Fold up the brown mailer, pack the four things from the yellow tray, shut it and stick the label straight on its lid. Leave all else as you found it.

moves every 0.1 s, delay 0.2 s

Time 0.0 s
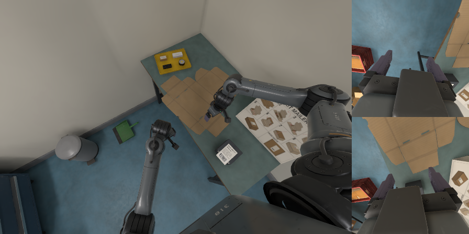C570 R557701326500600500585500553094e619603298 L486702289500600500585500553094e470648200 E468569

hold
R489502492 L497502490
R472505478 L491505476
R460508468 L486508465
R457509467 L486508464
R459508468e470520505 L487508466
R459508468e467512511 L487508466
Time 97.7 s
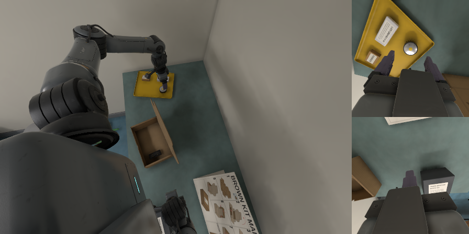C570 R499697215500600500531500405000e465642142 L477705386500600500542500409082e425596353 E566569

L499531501
L500520500
L500509500
hold
L500500501
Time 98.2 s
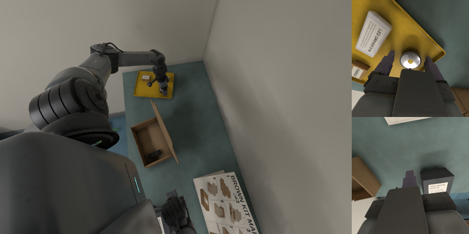C570 R499697215500600500531500405000e465642142 L476724386500600500542500409082e431609348 E566569

L500500501500499500497
L500500500
hold
hold
hold
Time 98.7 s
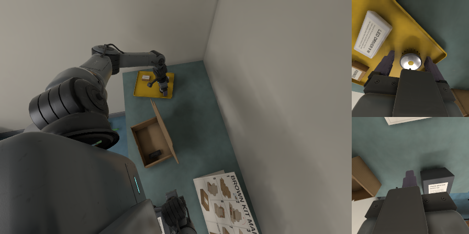C570 R499697215500600500531500405000e465642142 L476725386500600500543500410082e432610348 E566569

hold
L500500500500500500497
L500500500500500500497
L500500500500500500497
L500500500500500500497
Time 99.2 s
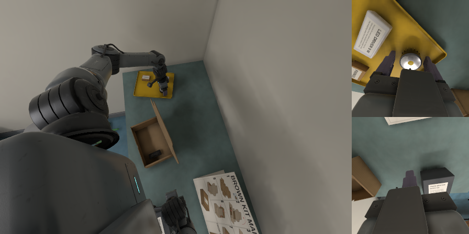C570 R499697215500600500531500405000e465642142 L476725386500600500543500410076e432610348 E566569

L500500500500500500497
L500500500500500500497
L500500500500500500497
L500500500500500500497
L500500500500500500497
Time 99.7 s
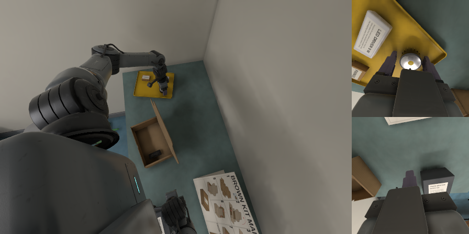C570 R499697215500600500531500405000e465642142 L476725386500600500543500410068e432610348 E566569

L500500500500500500497
L500500500500500500497
L500500500500500500497
L500500500500500500497
L500500500500500500497
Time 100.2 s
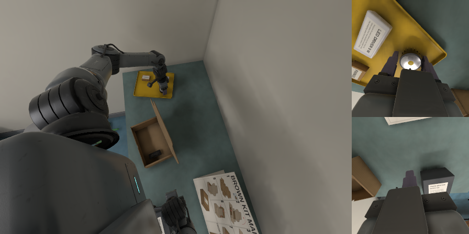C570 R499697215500600500531500405000e465642142 L476725386500600500543500410061e432610348 E566569

L500500500500500500497
L500500500500500500497
L500500500500500500497
L500500500500500500497
L500500500500500500497
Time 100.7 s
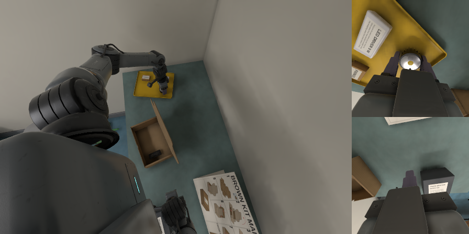C570 R499697215500600500531500405000e465642142 L476725386500600500543500410053e432610348 E566569

hold
L500500500500500500497
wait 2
L500488500
L498473499
L489457498
L478448493
L469450485
